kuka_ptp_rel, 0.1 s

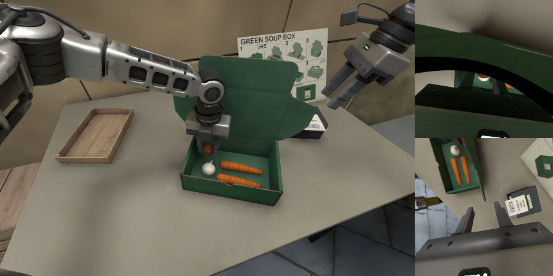R joints 110 42 -104 77 119 -82 -57, 523 -200 251, 1 31 -95, 100 -1 0, 45. L joints 98 21 -116 89 99 -67 65, 463 78 73, 0 0 -100, -1 -100 0, 35. Torso joints 425. Base. Head 11 46. Camera 119 15 480, 68 13 -72, 19 -98 0

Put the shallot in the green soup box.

R: PTP_REL {A1 -0.17, A2 0.00, A3 -0.06, A4 0.08, A5 -0.09, A6 0.21, A7 0.00}
L: PTP_REL {A1 -1.55, A2 -0.57, A3 -0.75, A4 -1.02, A5 -0.99, A6 1.34, A7 0.01}
L: GRIP(28.8)
SET_torso({t1 1.8})
